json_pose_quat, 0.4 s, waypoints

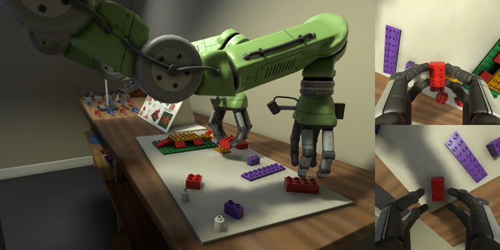R 596 -238 816, 0 0 -100, 55 84 0, 45, tips 18 -33 146, 18 28 146, -18 28 146, -18 -28 146. L 542 -11 816, 1 0 -100, -47 88 0, 26, tips 18 20 146, 18 -22 146, -18 -21 146, -18 21 146. Base. Camera 174 -596 1018, 37 90 -23, 93 -38 0
{"right": {"position": [0.596, -0.238, 0.816], "rotation": [0.002, 0.286, 0.958, 0.001], "gripper": 0.045, "thumb": [0.018, -0.033, 0.146], "index": [0.018, 0.028, 0.146], "middle": [-0.018, 0.028, 0.146], "ring": [-0.018, -0.028, 0.146]}, "left": {"position": [0.542, -0.011, 0.816], "rotation": [0.004, -0.244, 0.970, -0.001], "gripper": 0.026, "thumb": [0.018, 0.020, 0.146], "index": [0.018, -0.022, 0.146], "middle": [-0.018, -0.021, 0.146], "ring": [-0.018, 0.021, 0.146]}, "base": [0.000, 0.000, 0.000]}

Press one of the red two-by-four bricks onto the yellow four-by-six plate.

{"right": {"position": [0.595, -0.237, 0.816], "gripper": 0.041, "thumb": [0.018, -0.029, 0.147], "index": [0.018, 0.029, 0.147], "middle": [-0.018, 0.029, 0.147], "ring": [-0.018, -0.029, 0.147]}, "left": {"position": [0.512, 0.092, 0.844], "rotation": [0.002, -0.102, 0.995, -0.001], "gripper": 0.010, "thumb": [0.018, -0.004, 0.135], "index": [0.018, 0.012, 0.129], "middle": [-0.018, 0.011, 0.130], "ring": [-0.018, -0.010, 0.131]}}
